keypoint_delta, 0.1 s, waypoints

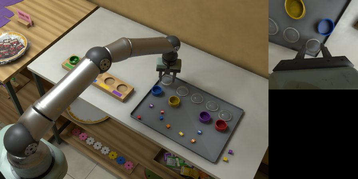R 166 1135 1004, 0 100 0, -100 0 9, 51. Base. Camera 1181, 1 77 64, 100 -1 0

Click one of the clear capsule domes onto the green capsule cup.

R421461523492501500503500500 B500500500
